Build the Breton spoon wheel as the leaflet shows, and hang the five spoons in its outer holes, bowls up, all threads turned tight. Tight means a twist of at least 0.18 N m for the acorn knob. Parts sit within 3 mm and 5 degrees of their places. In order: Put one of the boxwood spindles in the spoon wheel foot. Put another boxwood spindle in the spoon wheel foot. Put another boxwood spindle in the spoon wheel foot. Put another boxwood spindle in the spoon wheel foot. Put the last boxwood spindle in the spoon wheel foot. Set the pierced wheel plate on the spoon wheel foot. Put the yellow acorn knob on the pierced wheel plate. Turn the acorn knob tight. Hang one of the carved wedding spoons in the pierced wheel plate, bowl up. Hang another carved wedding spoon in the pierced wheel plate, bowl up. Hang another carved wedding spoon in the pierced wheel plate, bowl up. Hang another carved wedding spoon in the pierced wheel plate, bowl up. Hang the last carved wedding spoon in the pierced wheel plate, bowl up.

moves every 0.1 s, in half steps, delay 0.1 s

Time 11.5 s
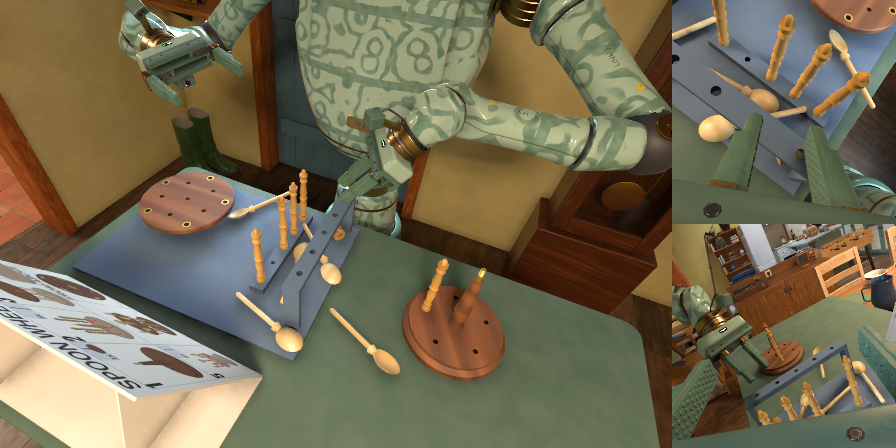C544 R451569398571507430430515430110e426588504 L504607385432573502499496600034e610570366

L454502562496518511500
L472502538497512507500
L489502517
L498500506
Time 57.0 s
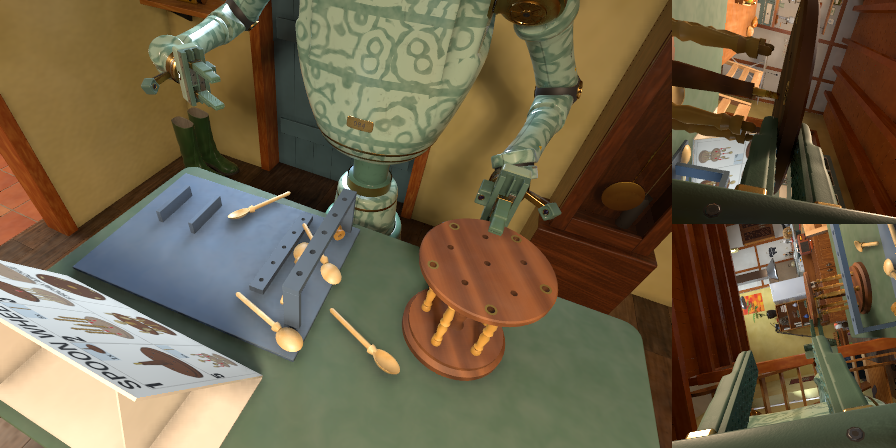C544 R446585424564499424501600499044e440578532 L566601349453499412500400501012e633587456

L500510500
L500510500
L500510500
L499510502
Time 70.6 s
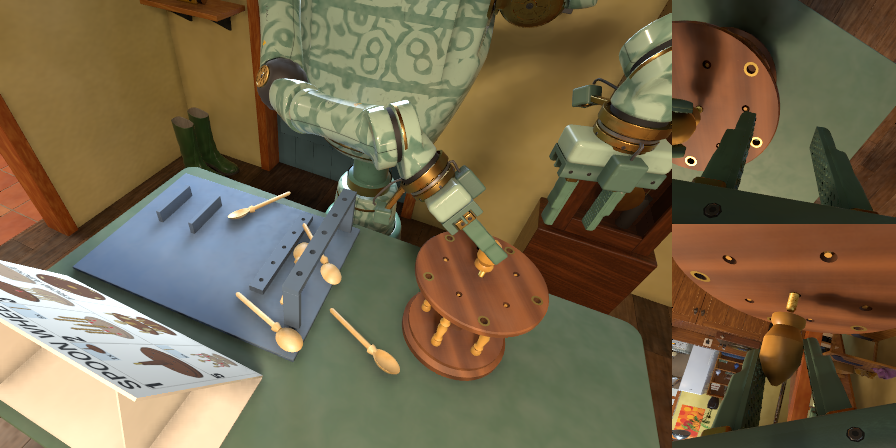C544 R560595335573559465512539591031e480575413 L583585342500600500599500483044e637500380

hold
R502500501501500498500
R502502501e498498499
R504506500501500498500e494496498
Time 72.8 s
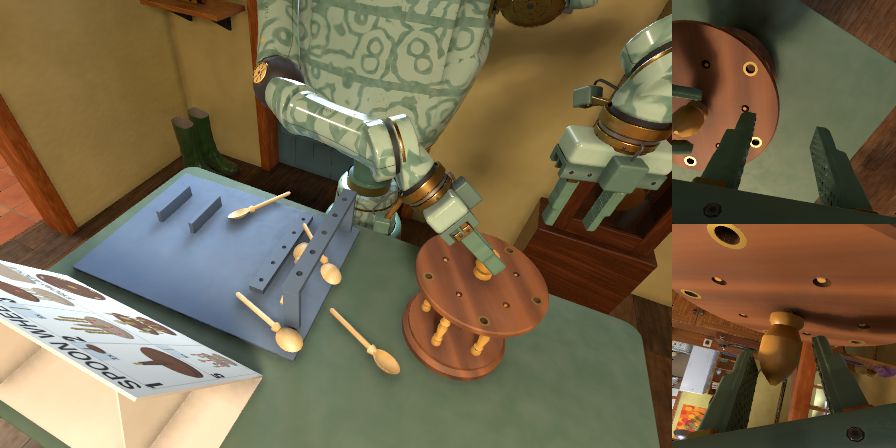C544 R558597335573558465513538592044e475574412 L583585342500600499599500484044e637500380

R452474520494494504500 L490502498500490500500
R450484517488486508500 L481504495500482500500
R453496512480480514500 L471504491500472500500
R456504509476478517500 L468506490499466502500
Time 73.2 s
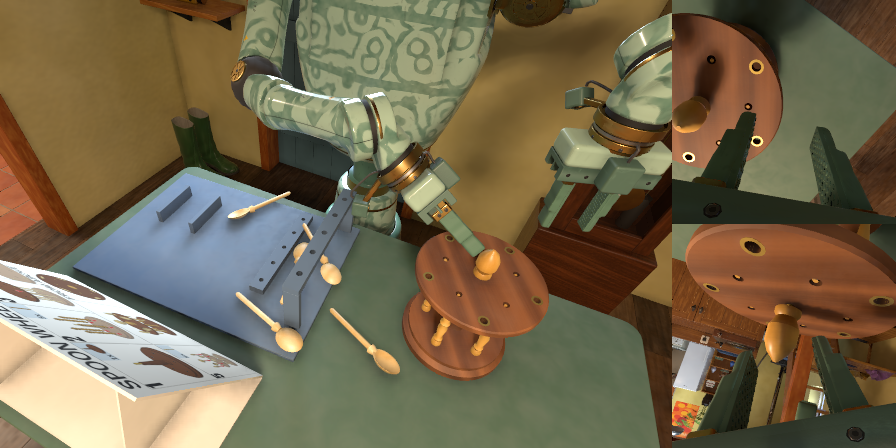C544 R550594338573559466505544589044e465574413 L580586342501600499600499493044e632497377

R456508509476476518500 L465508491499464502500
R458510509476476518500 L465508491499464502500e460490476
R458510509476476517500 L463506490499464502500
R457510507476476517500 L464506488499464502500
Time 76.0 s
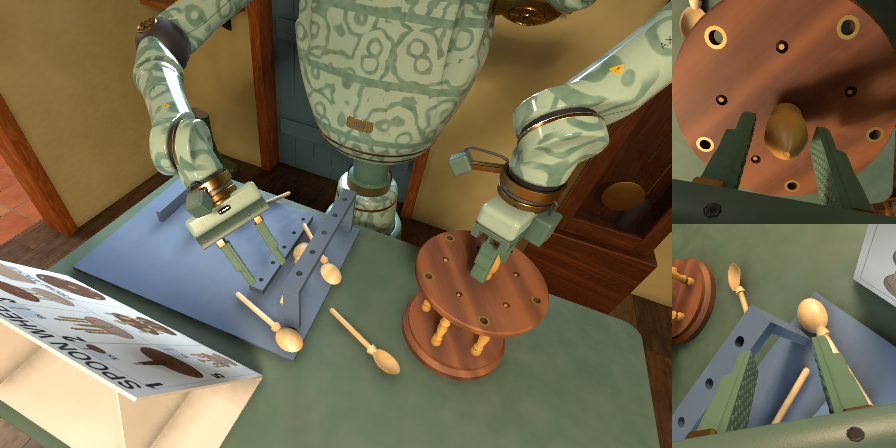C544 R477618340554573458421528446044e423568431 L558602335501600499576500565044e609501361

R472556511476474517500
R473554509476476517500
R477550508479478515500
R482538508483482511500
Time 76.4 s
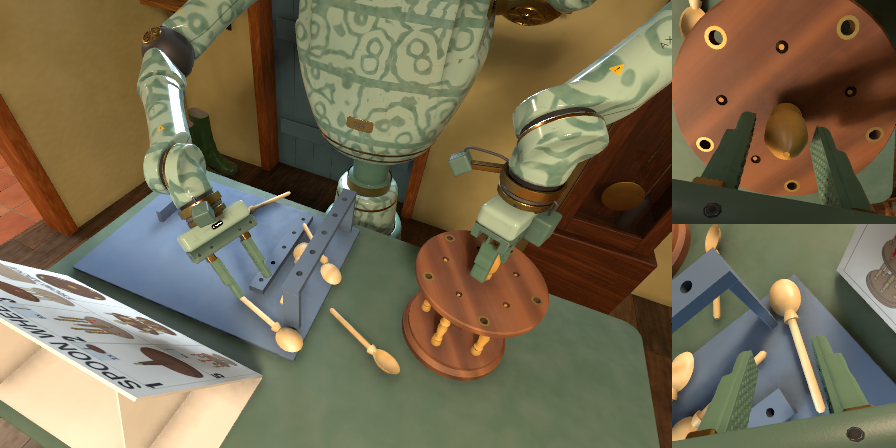C544 R471630341554572455430508429044e424573434 L558602335501600499576500565044e609501361

R490522505489490506500
R494512504494496504500
hold
hold
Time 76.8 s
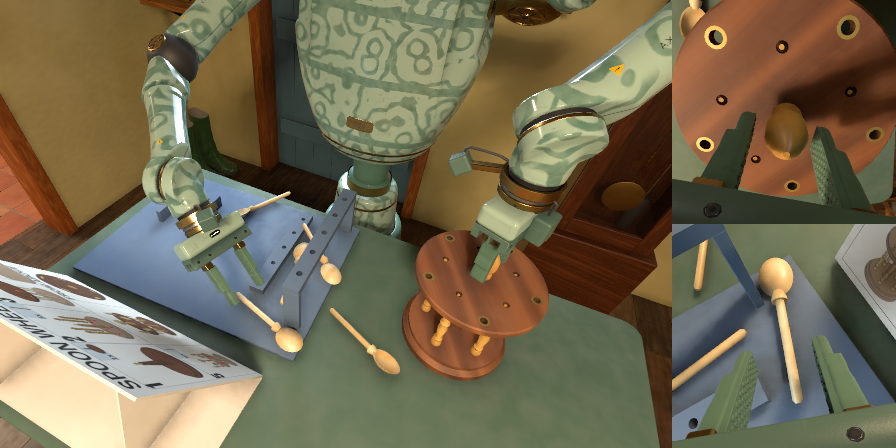C544 R469635342553571454435500424044e424575435 L558602335501600499576500565044e609501361

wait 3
R500498500
hold
hold
L499500504501500503500
L498500506
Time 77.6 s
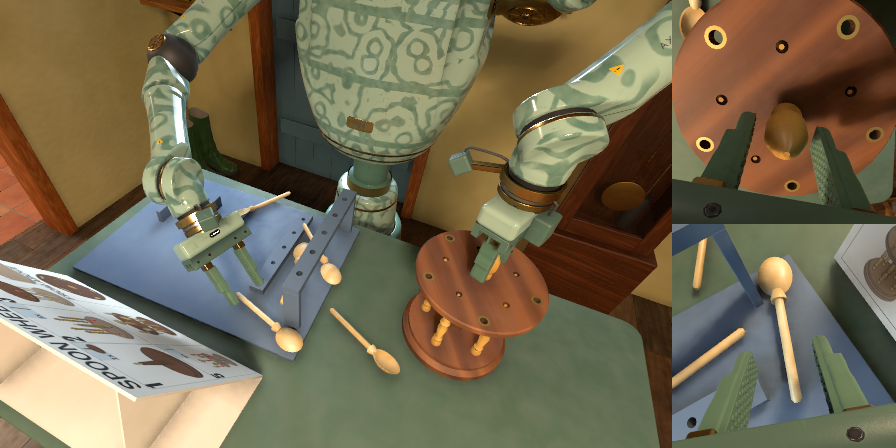C544 R469635342553571454435500424044e424575435 L558602335500600500576500565044e609502361

hold
hold
hold
L500500500500500500460
L500500500500500500460
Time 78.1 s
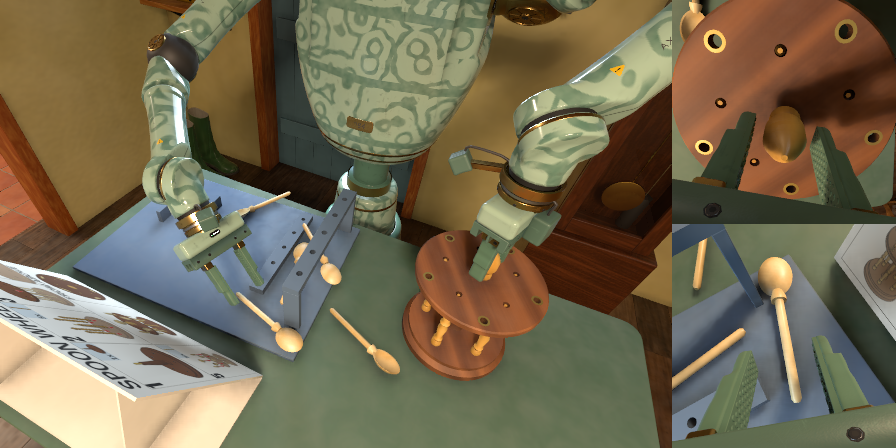C544 R469635342553571454435500424044e424575435 L558602336500600500576500565039e609502361

L500500500500500500471
R500498500
L499500502500524500500
L499500502500566500500
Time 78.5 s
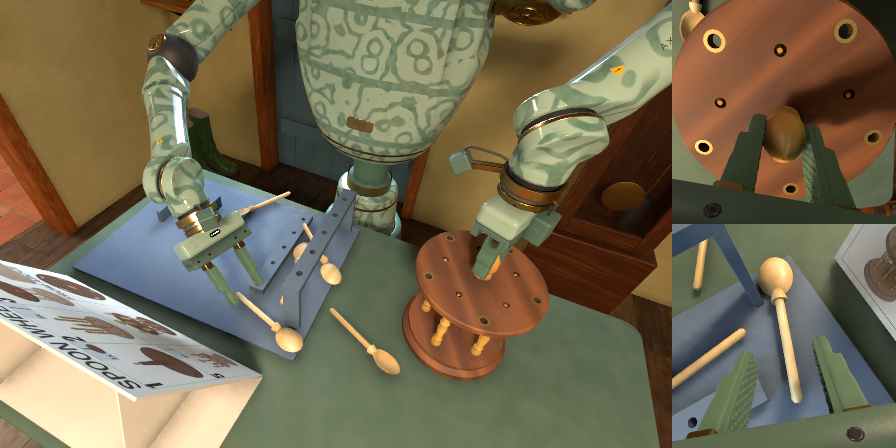C544 R469634342553571454435500424044e424575435 L558602336500600500580501560028e610502361

L499500502501598498500
L501500503501610498500e525532497
L501502503501610498500
L501502503501610498500
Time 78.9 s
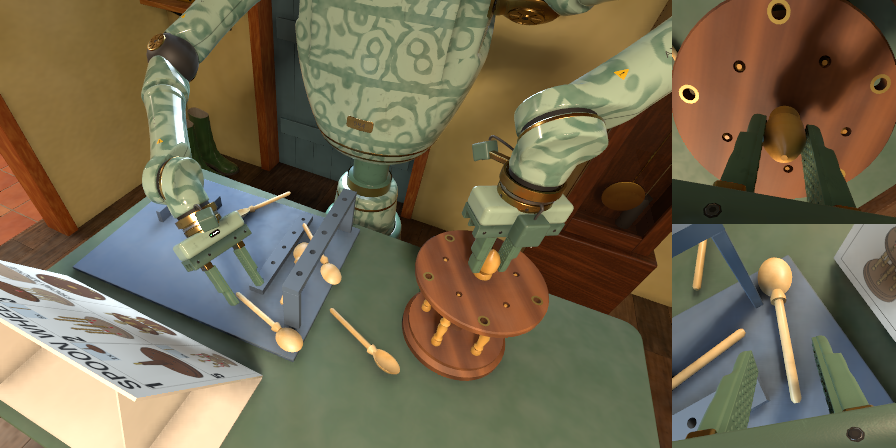C544 R469634342553571454435500424044e425574435 L558602336499600500599501489028e614508360

L501502503501610498500e503508499
L501502503501612498500
L502502501499612497500e498502499
L504502501499612497500e492494499
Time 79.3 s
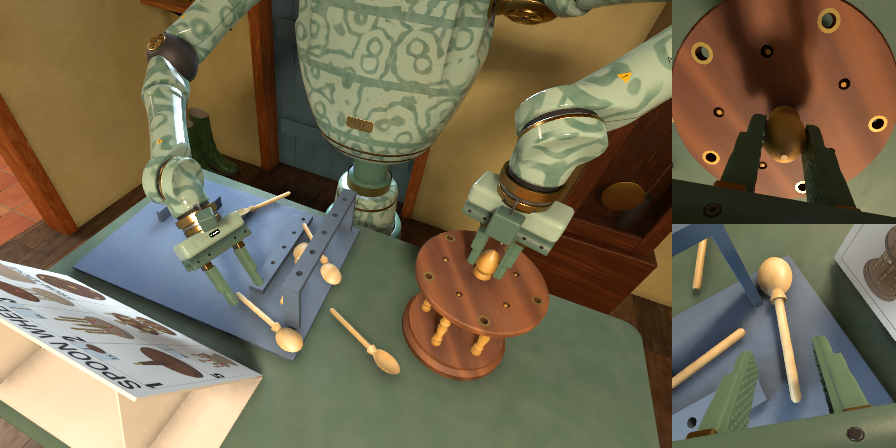C544 R469634342553571454435500424044e424575435 L557602336498600500561501421028e616510360

L504502501499612497500
L504502501499610497500e496498499
L504502500499610497500
L504502500497612497500e496498499
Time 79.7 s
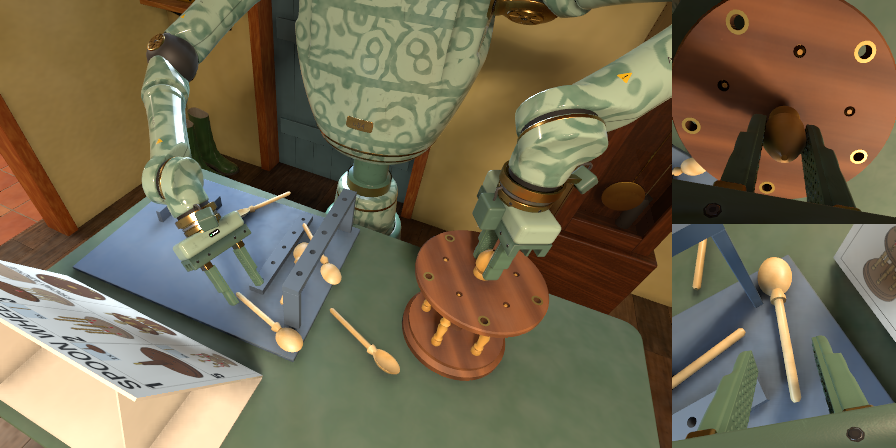C544 R469634342553571454435500424044e424575435 L557602336499600501475500403028e616510360

L504502500496612499500
L503502499498610499500e496494500
L503502499498612499500e494494500
L503502499498612499500e497494501
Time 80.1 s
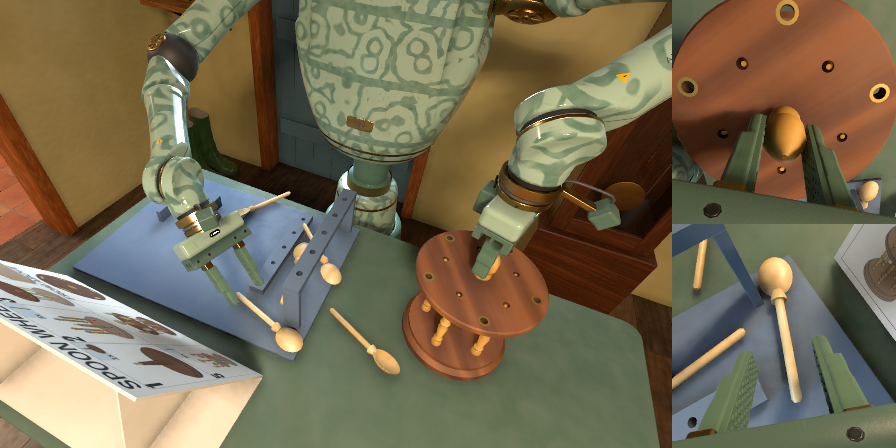C544 R469634342553571454435500424044e424575435 L558602336499600500418499443028e615509360

L503502497498612499500e498500499
L503502497498610499500
L501504496498612499500e498498499
L501504498498612499500
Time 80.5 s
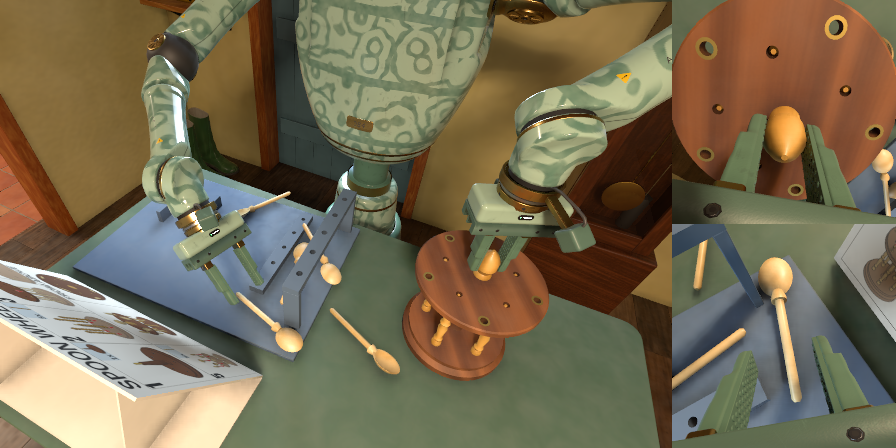C544 R469634342553571454435500424044e424575435 L558602336499600501404499530028e615510360

L501504498498612499500e494494500
L501504498498612499500
L501504498498610499500
L499504497500610500500
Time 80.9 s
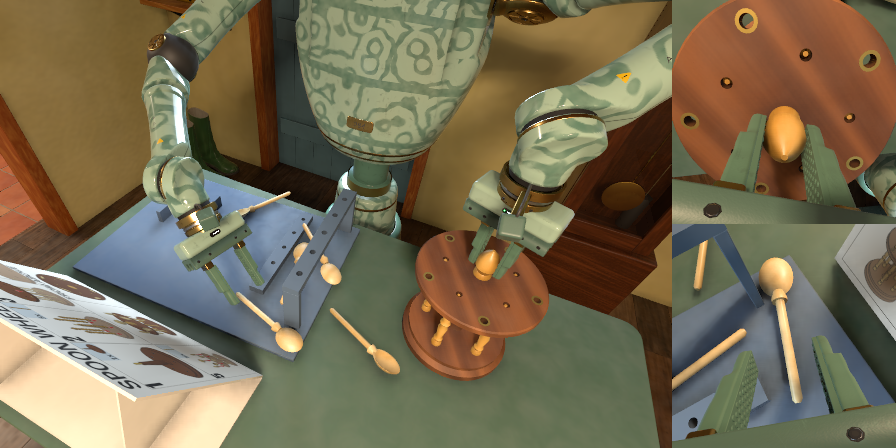C544 R469634342553571454435500424044e424575435 L558602336499600500447499585028e616510360

L498504499500588500500
L498504499500544500500
hold
hold
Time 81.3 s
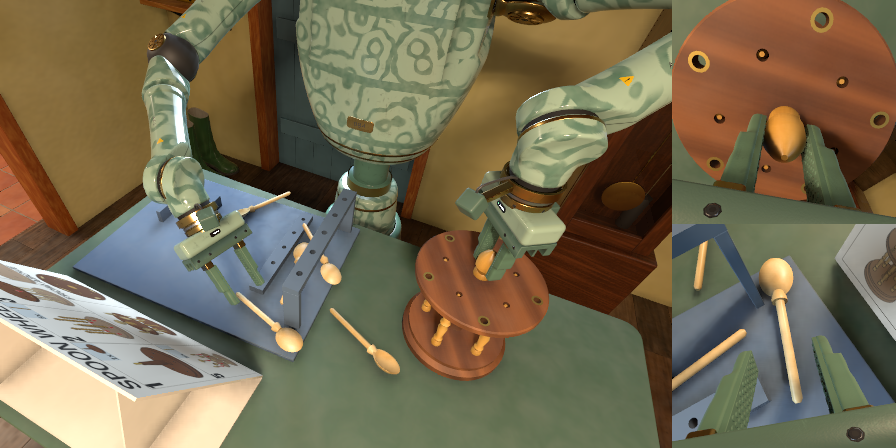C544 R469634342553571454435500424044e424575435 L558602336499600501485499599028e617513360

hold
L500500500500500500500
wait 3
L500500500500500500500
hold
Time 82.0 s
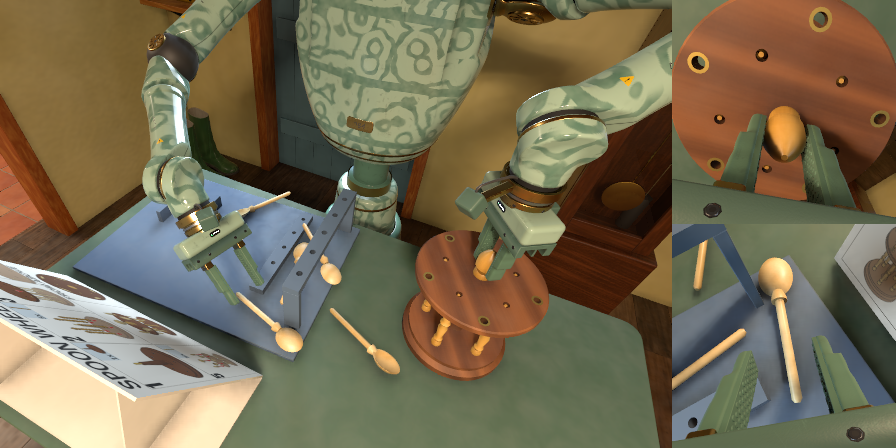C544 R469634342553571454435500424044e424575435 L558602336499600501485499599028e617513360

hold
hold
L500500500500500500513
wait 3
L499498502500488500500
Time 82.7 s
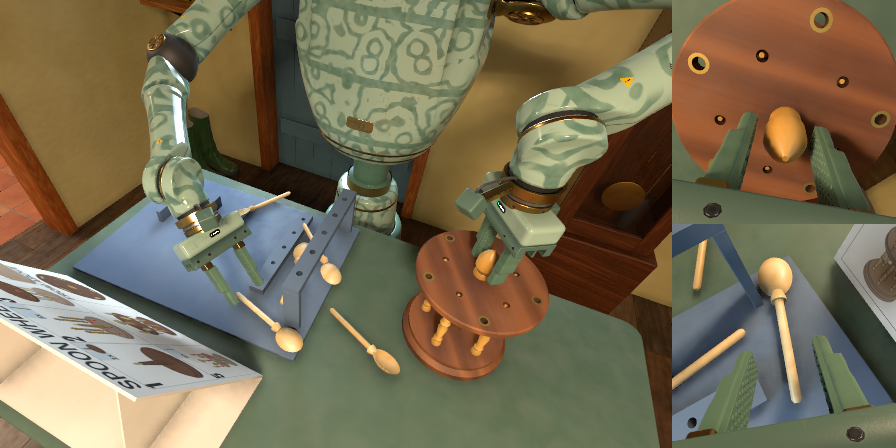C544 R469634342553571454435500424044e424575435 L558602336499600501485499599041e617513360

L499500502500450500500
L500502500498412499500
L498502499497394501500
L500500500499392502500
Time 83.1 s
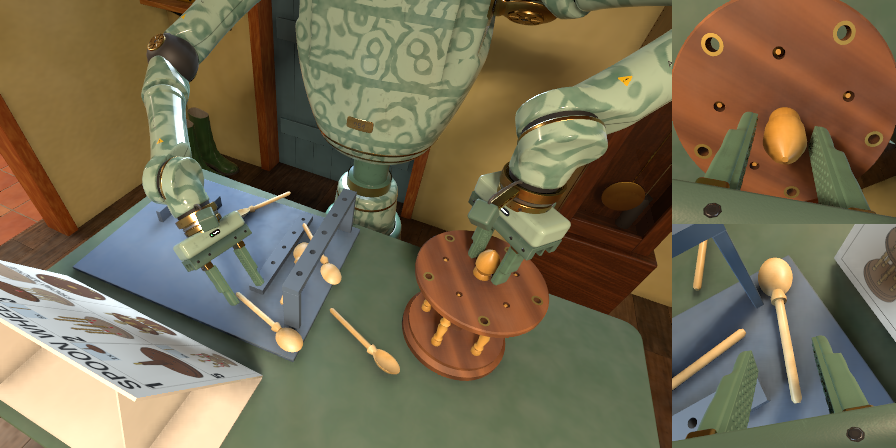C544 R469634342553571454435500424044e424575435 L558602336499600500437500577041e615509360

L499498502500394500500
L500498500500390500500
L500498500499392502500
L502498501499392502500
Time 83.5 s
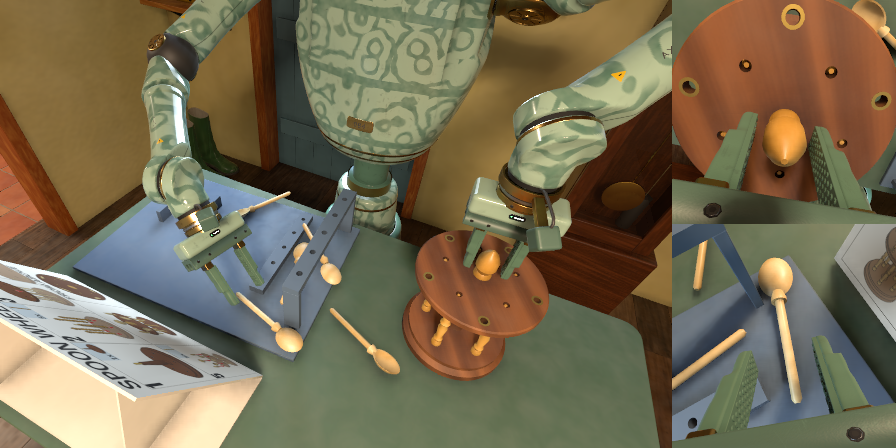C544 R469634342553571454435500424044e424575435 L558602336499600500402499520041e610503361

L502498501500392500500e487486501
L500498500500394500500e498500499
L500500500500392500500e498500499
L499500502500394500500e498498499
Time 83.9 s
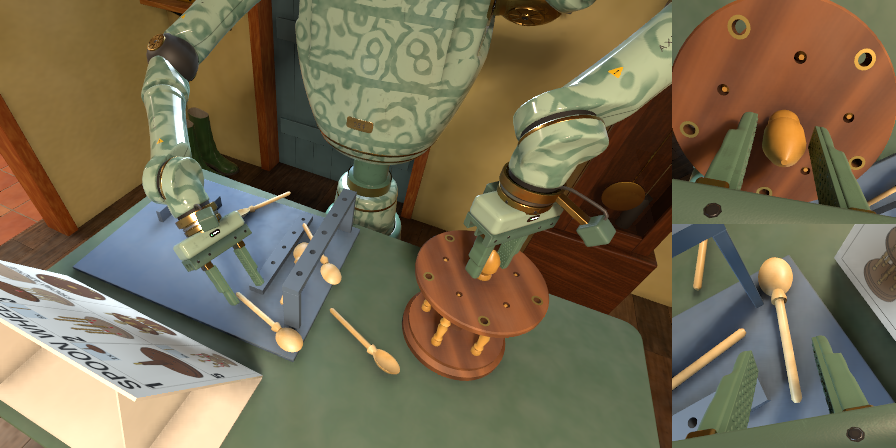C544 R469634342553571454435500424044e424575435 L558602336499600499416499445041e609501361

L499498502499392502500e500500500
L499498502499392502500e500500500
L502500501502392501500e500500500
L502500501502392501500e498500499
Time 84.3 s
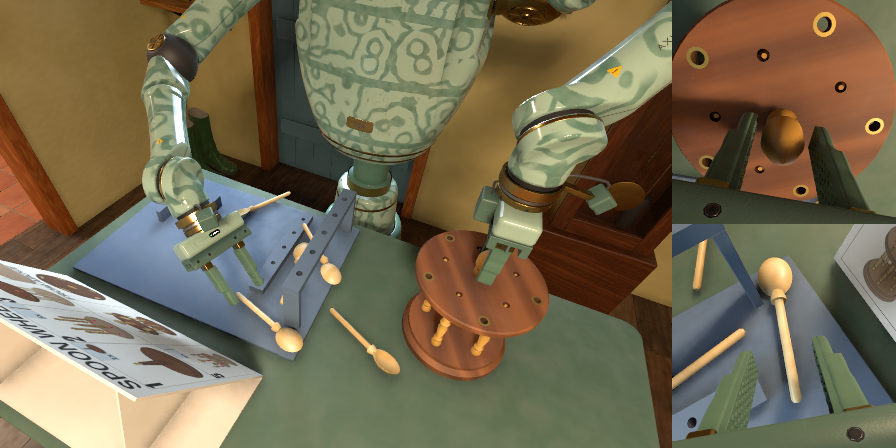C544 R469634342553571454435500424044e424575435 L558602336499600499480499402041e608501361

L500500500500394500500e498500499
L499498502499392502500e502502501
L499498502499392502500e502500501
L502498501500392500500e498498499
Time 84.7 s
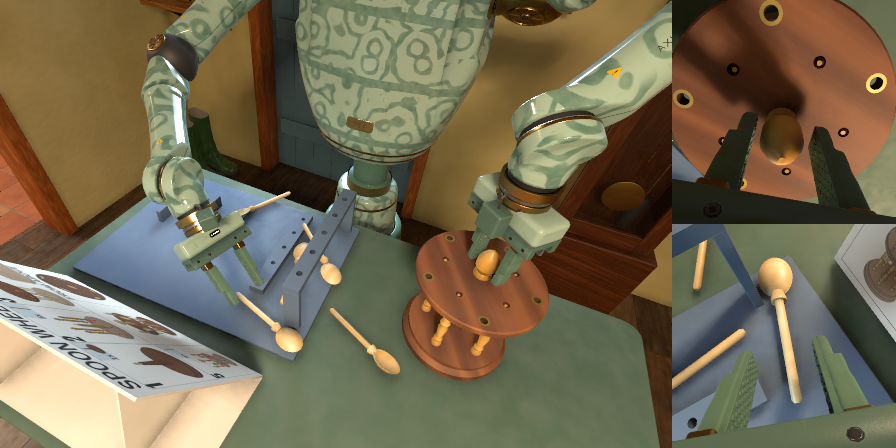C544 R469634342553571454435500424044e424575435 L558602336499600500555500417041e608501361

L500500500500392500500e498500499
L499500502499392502500e504506500
L499500502499394502500e500500500
L502498501499392502500e500498500
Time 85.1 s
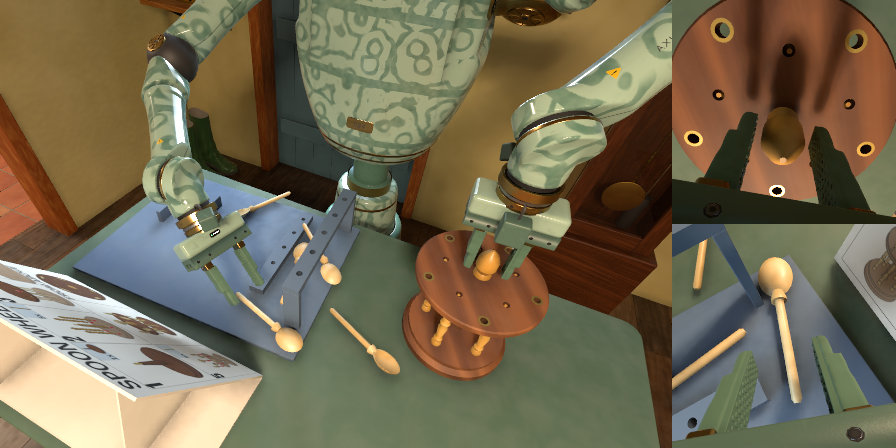C544 R469634342553571454435500424044e424575435 L558602336500600500598500480041e608501361

L502498501500394500500e504504500
L499500502502392501500
L500500500501392503500e497496501
L500498500499402502500e497496501
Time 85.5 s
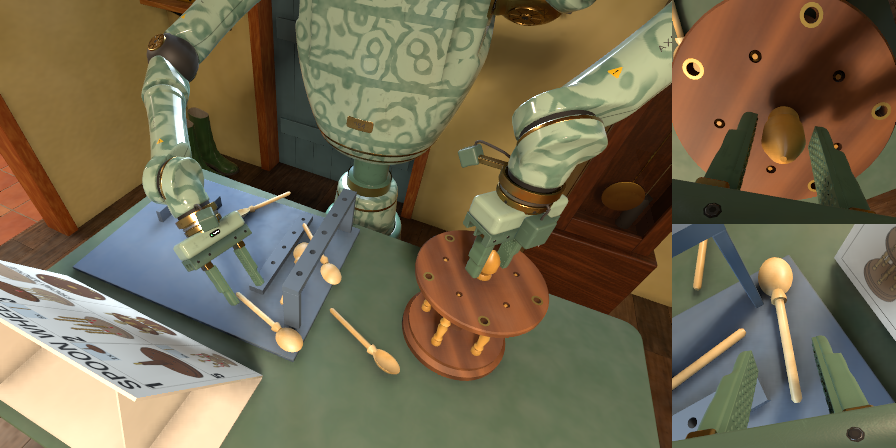C544 R469634342553571454435500424044e424575435 L558602336499600501578500562041e607501361

L502498501500438500500
hold
hold
L499500502500500500460
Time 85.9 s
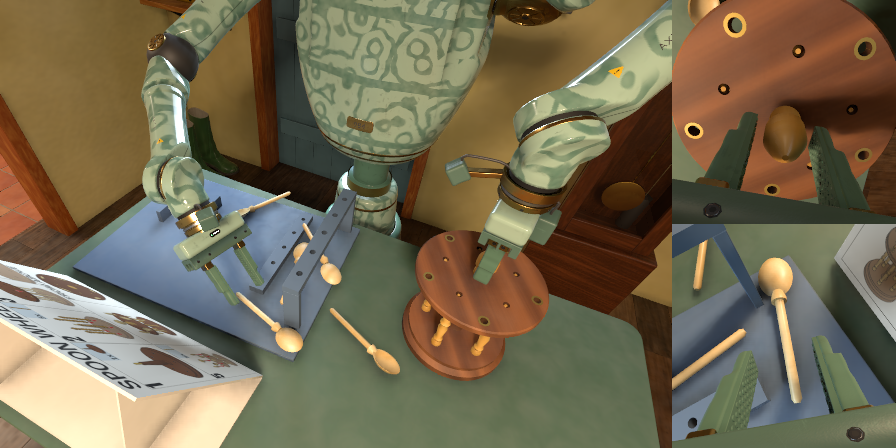C544 R469634342553571454435500424044e424575435 L558602336500600501558500581041e607500361

L499500502500500500460
L501500503500500500463
L500500500
L500500500500502500500
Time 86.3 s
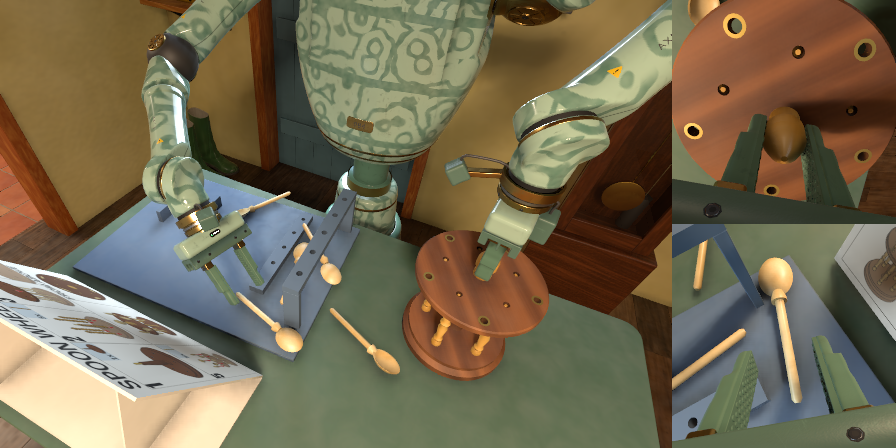C544 R469634342553571454435500424044e424575435 L558602336499600501558500581028e607500361

L500500500500528500500
L500500500500570500500
L500500500500598500500
L499500502500604500500e527532498
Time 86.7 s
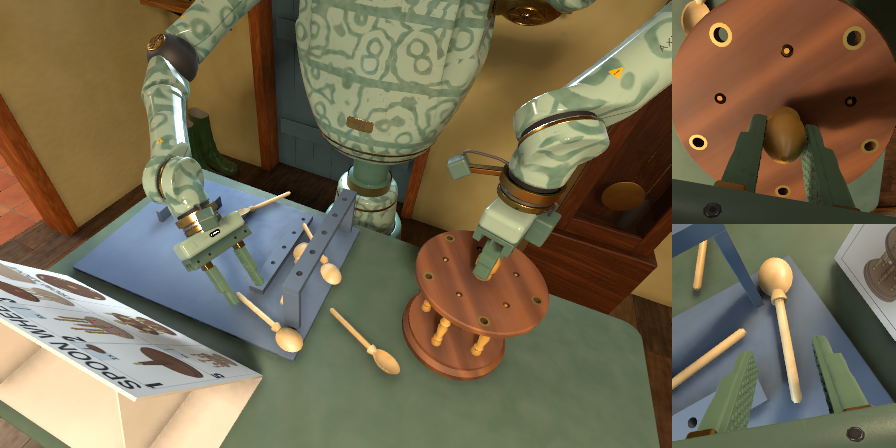C544 R469634342553571454435500424044e424575435 L558602336499600500587500550028e610503361

L499502502500606500500
L499502502500608500500
L499502502500606500500
L499502502500608500500e507514498
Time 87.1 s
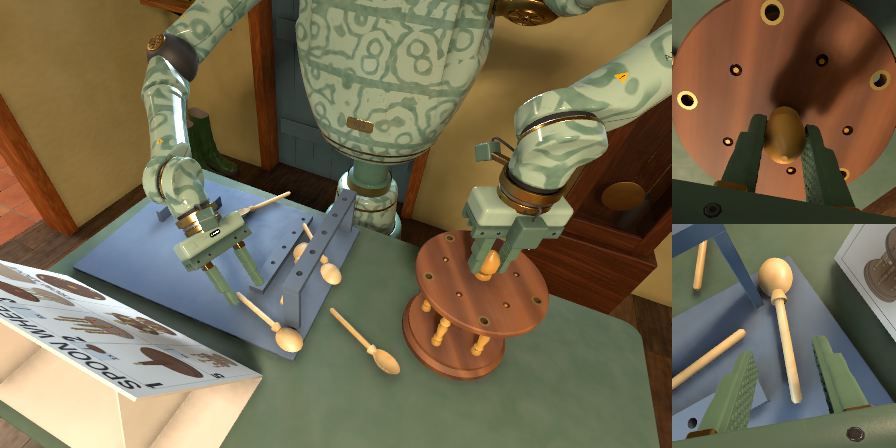C544 R469634342553571454435500424044e424575435 L558602336499600500597501475028e614509360

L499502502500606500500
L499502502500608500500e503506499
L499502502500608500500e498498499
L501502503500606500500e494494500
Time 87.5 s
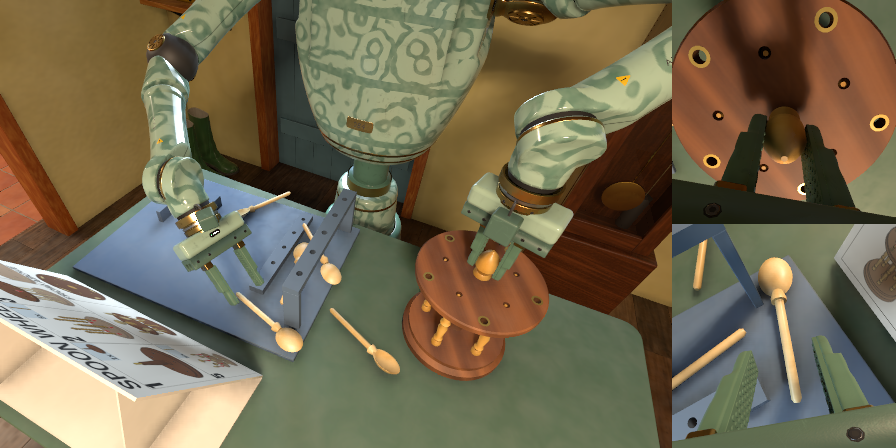C544 R469634342553571454435500424044e424575435 L557602336499600501559501419028e615510360

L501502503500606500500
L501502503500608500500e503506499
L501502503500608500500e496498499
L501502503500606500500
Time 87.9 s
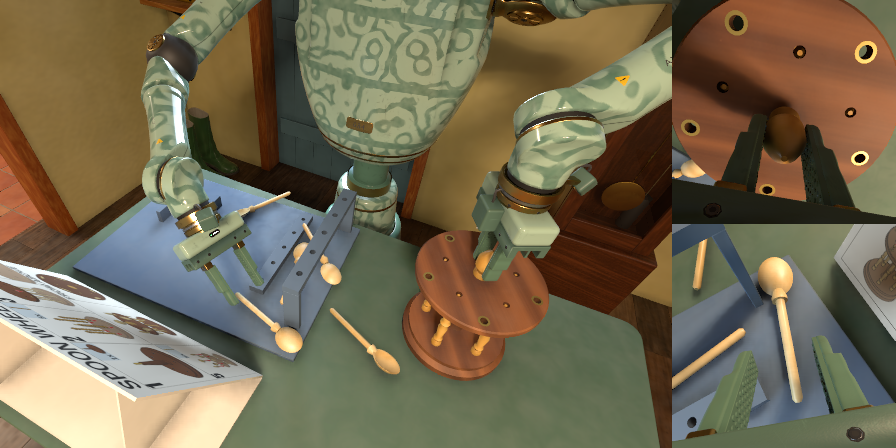C544 R469634342553571454435500424044e424575435 L557602336499600501476501403028e615510360

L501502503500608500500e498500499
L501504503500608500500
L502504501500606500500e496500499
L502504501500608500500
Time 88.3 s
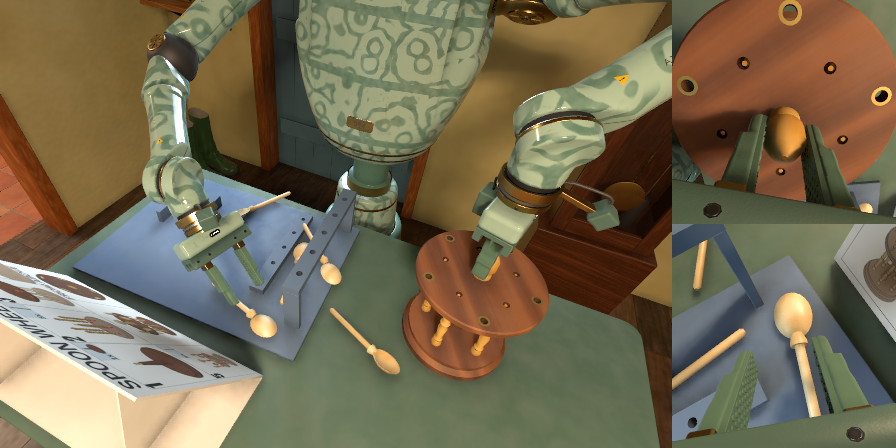C544 R469634342553571454435500424044e424575435 L558602336499600501414500448028e615510360

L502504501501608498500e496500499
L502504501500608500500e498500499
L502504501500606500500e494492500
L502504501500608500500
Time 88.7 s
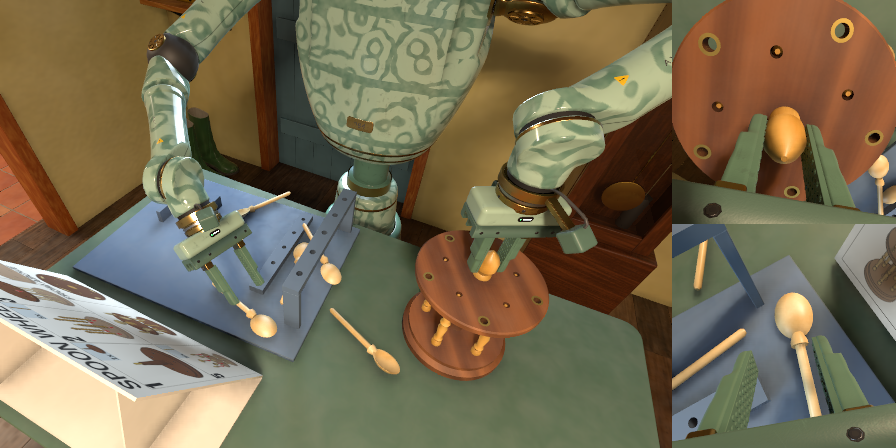C544 R469634342553571454435500424044e424575435 L558602336500600501403499524028e615510360

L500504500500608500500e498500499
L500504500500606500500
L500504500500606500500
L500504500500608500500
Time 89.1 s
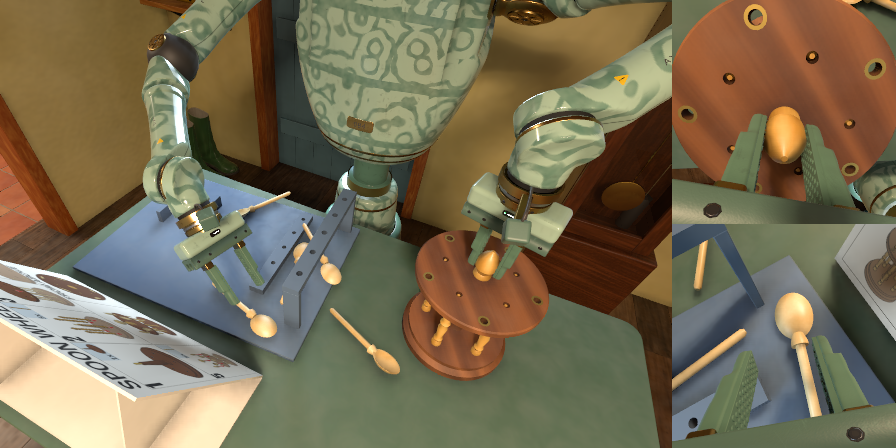C544 R469634342553571454435500424044e424575435 L558602336500600500439500579028e616511360

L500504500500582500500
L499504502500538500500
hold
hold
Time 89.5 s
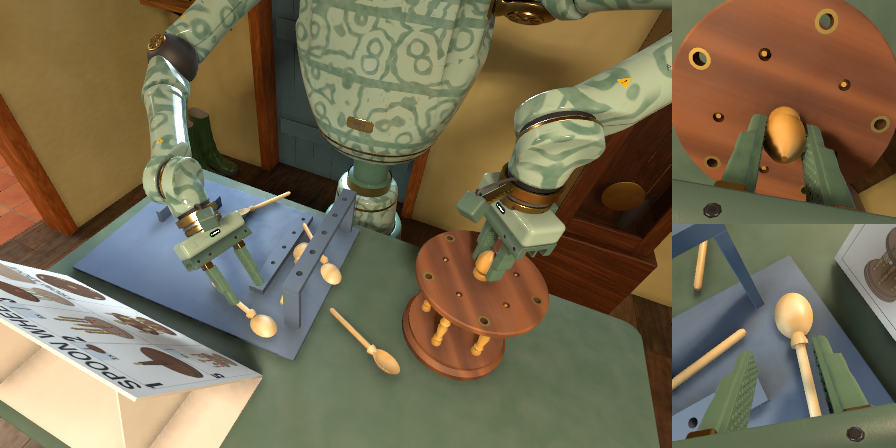C544 R469634342553571454435500424044e424575435 L558602336500600500482500598028e617513360

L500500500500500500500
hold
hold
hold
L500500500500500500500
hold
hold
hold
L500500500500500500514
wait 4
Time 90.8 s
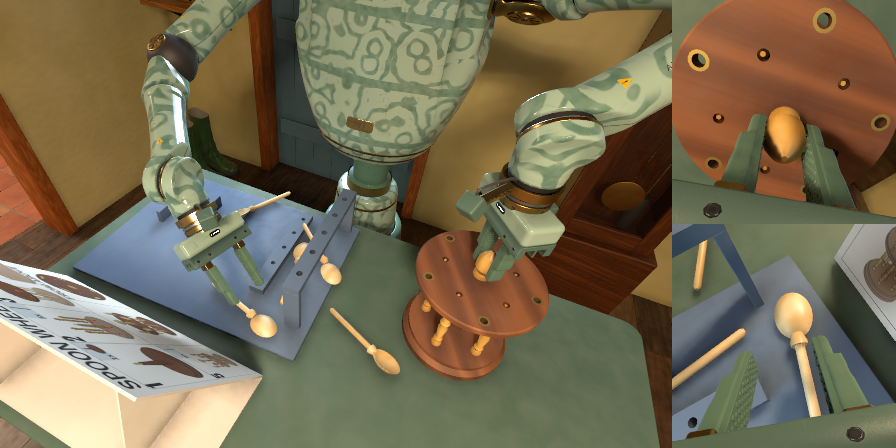C544 R469634342553571454435500424044e424575435 L558602336500600500482500598028e617513360

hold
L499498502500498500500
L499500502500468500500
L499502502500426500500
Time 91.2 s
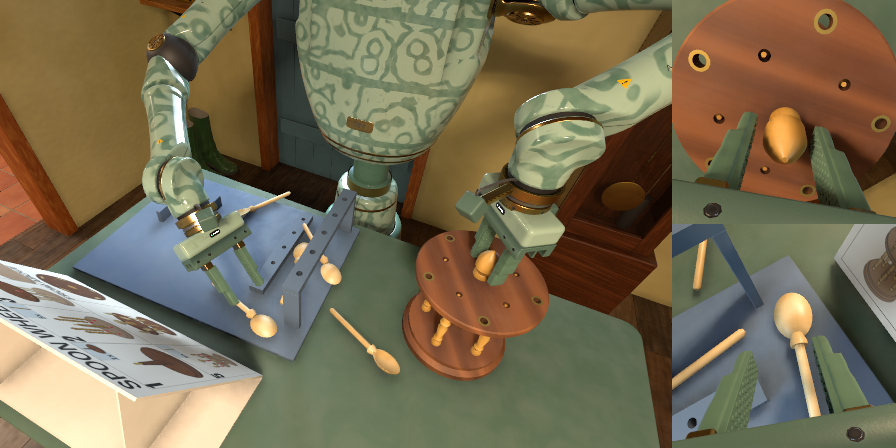C544 R469634342553571454435500424044e424575435 L558602336500600501474499597042e617513360

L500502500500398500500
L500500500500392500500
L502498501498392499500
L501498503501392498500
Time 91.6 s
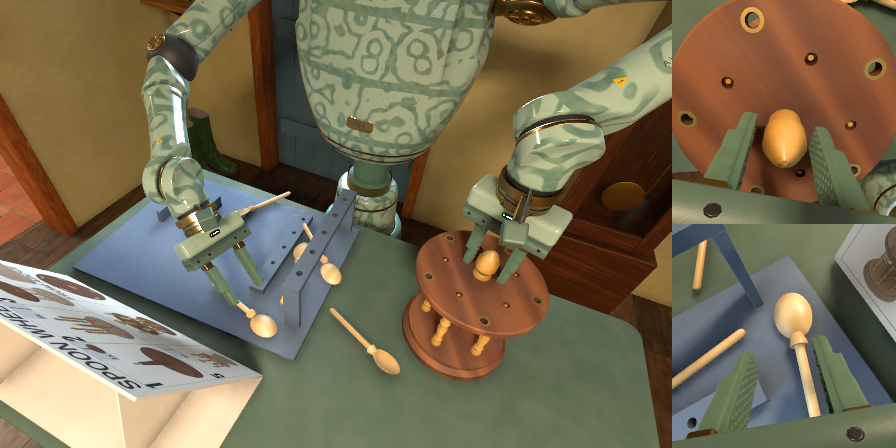C544 R469634342553571454435500424044e424575435 L558603336500600501415499552042e613507360

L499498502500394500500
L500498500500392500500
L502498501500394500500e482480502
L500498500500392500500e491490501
